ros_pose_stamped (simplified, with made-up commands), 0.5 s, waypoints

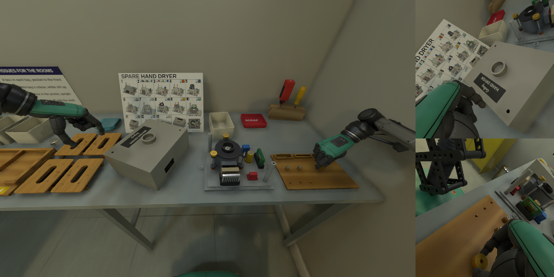R 478 -477 24, 0 0 -100, -25 97 0, 9, tips 15 29 124, 15 62 125, 6 45 63, -10 41 57, -22 41 52. L 485 361 193, 0 -1 -100, -72 70 -1, 39, tips 15 -9 124, 15 -84 126, 7 -43 74, -10 -40 66, -22 -39 60. Base. Camera 145 -3 479, 75 -3 -66, -3 -100 0
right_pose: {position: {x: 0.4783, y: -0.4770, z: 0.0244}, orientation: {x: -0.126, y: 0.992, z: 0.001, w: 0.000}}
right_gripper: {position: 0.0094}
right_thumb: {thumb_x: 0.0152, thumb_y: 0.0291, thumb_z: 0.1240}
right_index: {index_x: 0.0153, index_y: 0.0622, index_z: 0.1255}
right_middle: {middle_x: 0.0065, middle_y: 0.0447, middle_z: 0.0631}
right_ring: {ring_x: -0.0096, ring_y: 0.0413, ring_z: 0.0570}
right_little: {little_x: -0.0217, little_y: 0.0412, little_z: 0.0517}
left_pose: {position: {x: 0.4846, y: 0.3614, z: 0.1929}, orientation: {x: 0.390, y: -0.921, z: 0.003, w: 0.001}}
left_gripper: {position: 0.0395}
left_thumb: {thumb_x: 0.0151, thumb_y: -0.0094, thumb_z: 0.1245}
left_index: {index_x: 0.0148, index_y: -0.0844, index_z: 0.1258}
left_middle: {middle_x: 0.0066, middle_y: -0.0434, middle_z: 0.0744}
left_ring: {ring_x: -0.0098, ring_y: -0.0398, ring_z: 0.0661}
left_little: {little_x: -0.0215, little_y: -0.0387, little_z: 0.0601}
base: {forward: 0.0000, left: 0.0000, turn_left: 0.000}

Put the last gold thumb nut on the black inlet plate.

right_pose: {position: {x: 0.4799, y: -0.4402, z: 0.0546}, orientation: {x: -0.126, y: 0.992, z: 0.001, w: 0.000}}
right_gripper: {position: 0.0000}
right_thumb: {thumb_x: 0.0170, thumb_y: 0.0452, thumb_z: 0.1193}
right_index: {index_x: 0.0176, index_y: 0.0466, index_z: 0.1204}
right_middle: {middle_x: 0.0065, middle_y: 0.0447, middle_z: 0.0630}
right_ring: {ring_x: -0.0106, ring_y: 0.0422, ring_z: 0.0562}
right_little: {little_x: -0.0215, little_y: 0.0416, little_z: 0.0512}
left_pose: {position: {x: 0.4845, y: 0.3616, z: 0.1932}, orientation: {x: 0.390, y: -0.921, z: 0.003, w: 0.001}}
left_thumb: {thumb_x: 0.0152, thumb_y: -0.0095, thumb_z: 0.1245}
left_index: {index_x: 0.0148, index_y: -0.0843, index_z: 0.1258}
left_middle: {middle_x: 0.0066, middle_y: -0.0434, middle_z: 0.0745}
left_ring: {ring_x: -0.0099, ring_y: -0.0398, ring_z: 0.0660}
left_little: {little_x: -0.0213, little_y: -0.0386, little_z: 0.0601}
base: {forward: -0.0001, left: -0.0001, turn_left: 0.000}
